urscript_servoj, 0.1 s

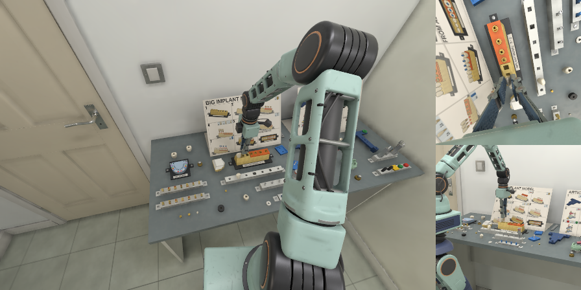R joints 16 42 19 99 -19 42 -89, 544 -10 107, 0 1 -100, -98 -21 -1, 15. Torso joints 407. Base. Camera -1 133 742, 67 -2 -74, -3 -100 0
servoj([0.2718, 0.7383, 0.3339, 1.7299, -0.3294, 0.7252, -1.5497])
rq_move(228)
set_torso([0.407])
set_base([0.000, 0.000, 0.0000])

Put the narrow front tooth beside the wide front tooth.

servoj([0.2707, 0.7484, 0.3298, 1.7296, -0.3335, 0.7160, -1.5486])
rq_move(254)
